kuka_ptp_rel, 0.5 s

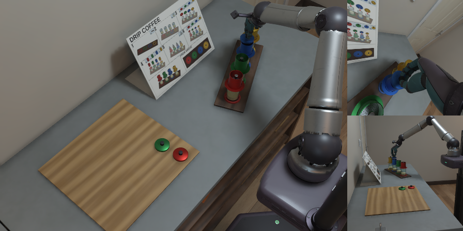R joints 57 51 28 75 -58 31 52, 567 -438 1057, 0 0 -100, 61 -79 0, 5, tips 15 35 124, 24 59 126, 6 52 124, -10 43 56, -22 42 51. Torso joints 804. Base. Camera -11 747 2180, 39 -46 -80, -76 -65 0

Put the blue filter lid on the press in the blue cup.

PTP_REL {A1 -0.60, A2 0.48, A3 -1.19, A4 0.60, A5 -0.80, A6 -1.27, A7 1.37}
GRIP(0.0)
